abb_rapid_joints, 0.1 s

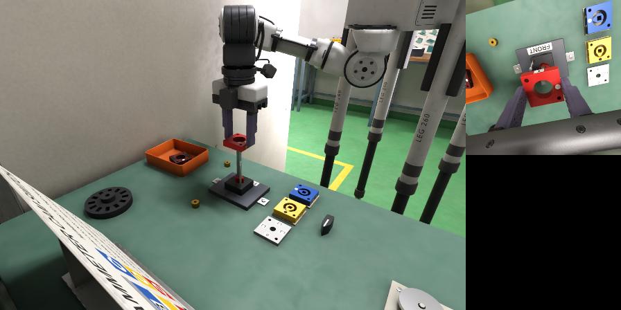R joints 52 103 -81 112 -74 93 39, 681 45 151, -1 0 -100, -39 92 0, 51. Torso joints 627. Base. Camera 945 510 390, -41 -78 -47, -88 48 -1
MoveAbsJ [52.2,103.4,-81.0,112.4,-74.0,93.3,38.9], vmax, fine, tool0;
g_MoveTo 50.7;
Set_torso [626.7];
Set_base [0.0,0.0,0.0];

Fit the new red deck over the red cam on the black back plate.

MoveAbsJ [52.2,102.8,-81.8,112.5,-74.8,92.8,38.3], vmax, fine, tool0;
g_MoveTo 40.7;
